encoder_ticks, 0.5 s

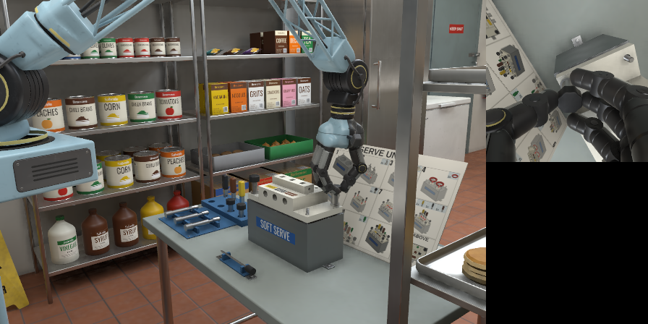R joints 43 51 25 89 -23 47 -151, 721 -318 203, -2 6 -100, -78 63 5, 24, tips 0 -21 174, 30 12 174, 0 26 178, -30 11 174. Torso joints 614. Base. Camera -203 -892 527, 69 68 -23, 70 -72 -3
2536,2627,2328,3064,1789,2586,328,24,0,-21,174,30,12,174,0,26,178,-30,11,174,614,0,0,2048

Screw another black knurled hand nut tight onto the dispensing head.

2440,2588,2173,3098,1968,2508,855,9,0,-3,167,30,10,174,0,7,172,-30,10,174,616,0,0,2048
